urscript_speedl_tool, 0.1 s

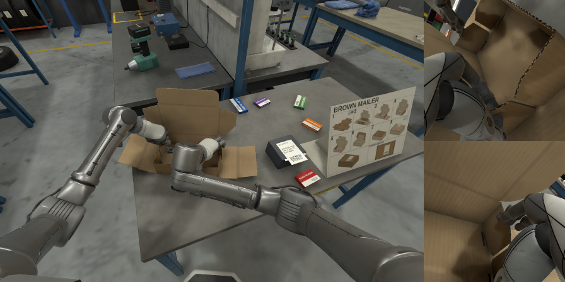R -12 630 455, 9 99 14, 53 -17 83, 104, tips 8 -20 127, 25 123 130, 7 126 128, -12 124 125. L -219 641 537, 3 94 34, -100 0 8, 0, tips 18 -39 122, 20 -56 122, 7 -49 68, -11 -47 60. Base. Head 3 49. Camera 698, 0 76 65, 100 0 0

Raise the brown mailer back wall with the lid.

speedl(in_tool([0.000, 0.000, 0.000, 0.00, 0.00, 0.00]), a=5) # right
rq_move(0) # right
set_thumb([0.000, 0.000, 0.000]) # right
set_index([0.000, 0.000, 0.000]) # right
set_middle([0.000, 0.000, 0.000]) # right
set_ring([0.000, 0.000, 0.000]) # right
speedl(in_tool([-0.006, 0.001, -0.011, 0.00, 0.00, 0.00]), a=5) # left
rq_move(255) # left
set_thumb([0.000, 0.000, 0.000]) # left
set_index([0.000, -0.013, 0.003]) # left
set_middle([0.000, 0.000, 0.000]) # left
set_ring([0.000, 0.000, 0.000]) # left
set_base([0.000, 0.000, 0.00])
set_head([0.00, 0.00])
